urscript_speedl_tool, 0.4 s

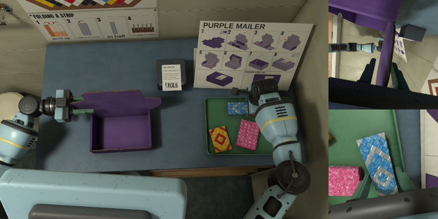R 332 1102 357, 1 100 0, 4 0 100, 57. L -280 969 327, 99 9 6, -6 1 100, 36. Base. Camera 1945, -1 95 30, 100 1 0

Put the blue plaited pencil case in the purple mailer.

speedl(in_tool([0.000, 0.000, 0.000, 0.00, 0.00, 0.00]), a=5) # right
rq_move(137) # right
speedl(in_tool([0.001, 0.000, 0.000, 0.00, 0.00, 0.00]), a=5) # left
rq_move(184) # left
set_base([0.000, 0.000, 0.000])
